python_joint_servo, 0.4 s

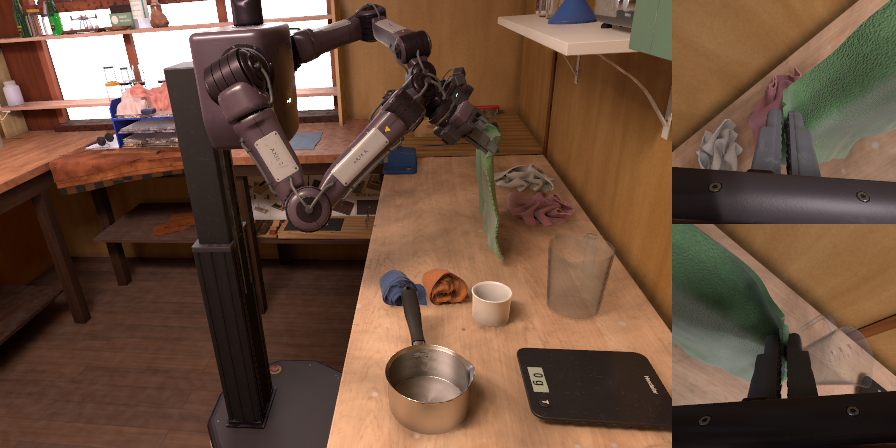R joints 25 15 -21 114 -33 -83 15, 605 -116 1177, 77 0 -63, 43 -74 52, 5. L joints 104 35 -106 107 -60 -39 110, 621 108 1177, 77 0 -63, -46 -70 -55, 4. Torso joints 874. Base. Camera 408 -1233 1514, -13 90 -42, 99 11 -7
right.servo_j([0.429, 0.262, -0.362, 1.994, -0.568, -1.456, 0.261])
right.gripper.move(0.005)
left.servo_j([1.821, 0.618, -1.855, 1.872, -1.047, -0.679, 1.916])
left.gripper.move(0.004)
torso.move(0.874)
base.move(0.000, 0.000, 0.000)

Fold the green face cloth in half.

right.servo_j([0.476, 0.248, -0.350, 1.965, -0.587, -1.453, 0.225])
right.gripper.move(0.002)
left.servo_j([1.839, 0.637, -1.831, 1.902, -1.085, -0.680, 1.948])
left.gripper.move(0.002)
